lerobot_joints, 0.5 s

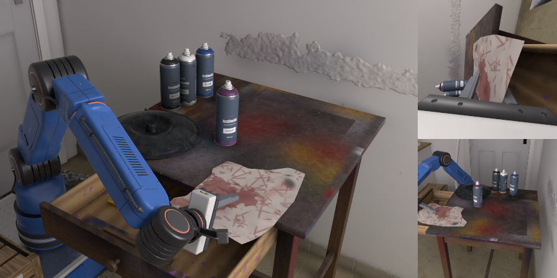R joints 110 37 76 62 99 -28, 233 -866 784, 93 0 -38, -38 1 -93, 45. Camera -533 -1284 1481, 73 46 -50, 54 -84 2
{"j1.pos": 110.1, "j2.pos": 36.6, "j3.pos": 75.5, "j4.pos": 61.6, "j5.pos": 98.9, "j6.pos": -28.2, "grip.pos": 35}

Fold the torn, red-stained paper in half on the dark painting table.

{"j1.pos": 108.3, "j2.pos": 34.6, "j3.pos": 71.6, "j4.pos": 57.1, "j5.pos": 98.7, "j6.pos": -23.5, "grip.pos": 0}
